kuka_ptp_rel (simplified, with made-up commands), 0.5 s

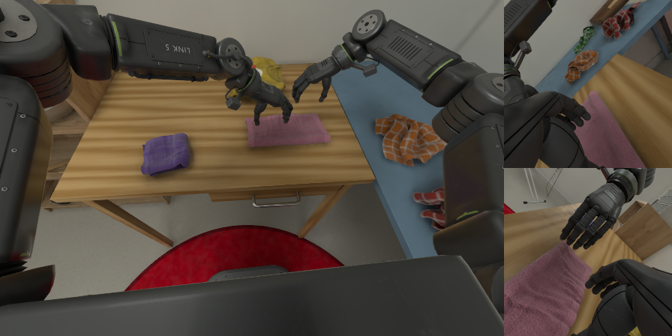R joints 86 42 -87 58 127 -78 -78, 599 -230 878, 0 8 -100, 1 100 8, 65, tips 12 0 105, 18 78 105, 4 78 105, -11 79 102, -23 79 90. L joints 109 9 -123 80 -29 33 125, 519 -102 878, 4 -8 -100, 1 100 -8, 65, tips 13 0 104, 18 -78 105, 3 -78 105, -10 -79 102, -24 -79 90. Torso joints 604. Base. Head -6 57. Camera 124 -8 1264, 53 -5 -84, -10 -100 0

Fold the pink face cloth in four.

R: PTP_REL {A1 -0.16, A2 -3.13, A3 -2.81, A4 0.98, A5 -1.50, A6 3.61, A7 2.67}
L: PTP_REL {A1 0.82, A2 -6.51, A3 -3.23, A4 -1.59, A5 -1.51, A6 -4.08, A7 3.47}
L: GRIP(65.3)
